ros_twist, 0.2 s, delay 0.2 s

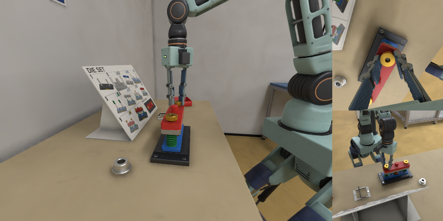R 488 -71 140, 1 0 -100, -89 -45 0, 32. Base. Camera 565 467 272, -7 -95 -30, -100 7 -1

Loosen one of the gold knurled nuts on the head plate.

twist: {linear: {x: 0.000, y: 0.000, z: 0.000}, angular: {x: -0.03, y: -0.01, z: 2.26}}
gripper: {position: 0.000}
cmd_vel: {linear: {x: 0.000, y: 0.000}, angular: {z: 0.00}}
